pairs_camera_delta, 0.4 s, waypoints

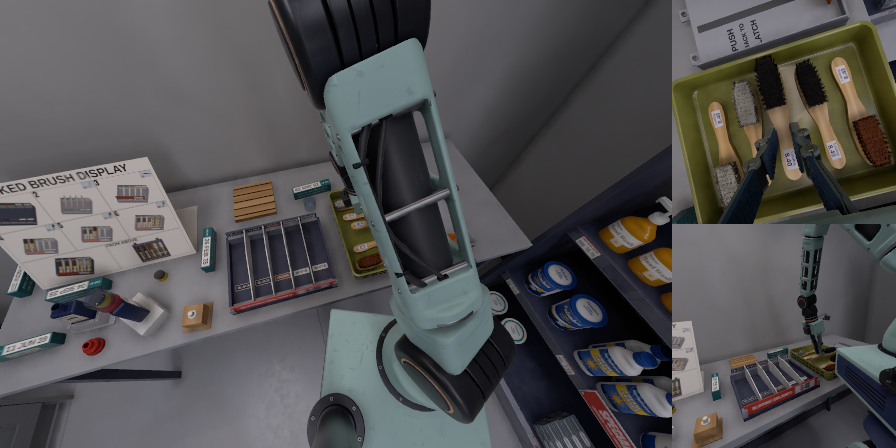R 107 -15 759, 29 45 85, 24 82 -52, 21. Base. Camera 696, 0 -53 -85

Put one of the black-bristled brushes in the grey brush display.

position x=-40 y=-11 z=-50 rotation rx=+0.1 ry=-5.7 rz=-7.8 grip=-7
